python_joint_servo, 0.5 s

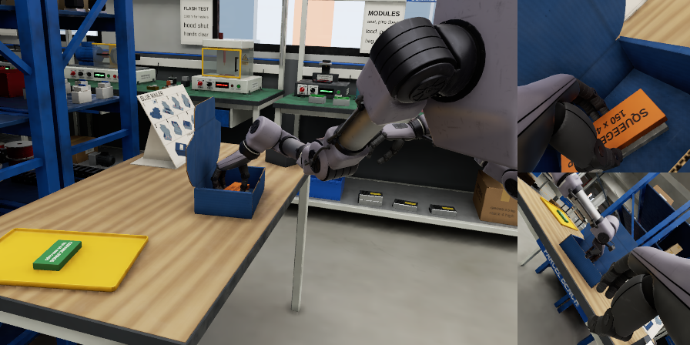R joints 15 23 107 78 -76 -61, 539 -202 142, 36 38 -85, 21 86 47, 34, tips 15 22 125, 23 71 126, 5 71 125, -13 71 122, -33 72 109. L joints 43 -11 44 -38 -65 55, 695 216 37, -1 0 -100, -77 -64 0, 47, tips 15 -15 124, 23 -77 125, 5 -77 125, -13 -77 122, -33 -72 109. Torso joints 444. Base. Camera -452 742 498, 84 -45 -30, -46 -89 4
right.servo_j([0.266, 0.408, 1.870, 1.355, -1.326, -1.073])
right.gripper.move(0.034)
right.move_thumb(0.015, 0.022, 0.125)
right.move_index(0.023, 0.071, 0.126)
right.move_middle(0.005, 0.071, 0.125)
right.move_ring(-0.013, 0.071, 0.122)
right.move_little(-0.033, 0.072, 0.109)
left.servo_j([0.755, -0.200, 0.775, -0.660, -1.131, 0.957])
left.gripper.move(0.047)
left.move_thumb(0.015, -0.015, 0.124)
left.move_index(0.023, -0.077, 0.125)
left.move_middle(0.005, -0.077, 0.125)
left.move_ring(-0.013, -0.077, 0.122)
left.move_little(-0.033, -0.072, 0.109)
torso.move(0.444)
base.move(0.000, 0.000, 0.000)

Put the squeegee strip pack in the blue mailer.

left.servo_j([0.755, -0.196, 0.749, -0.664, -1.109, 0.972])
left.gripper.move(0.032)
left.move_thumb(0.016, -0.032, 0.121)
left.move_index(0.022, -0.067, 0.124)
left.move_middle(0.005, -0.071, 0.124)
left.move_ring(-0.013, -0.075, 0.122)
left.move_little(-0.034, -0.071, 0.109)
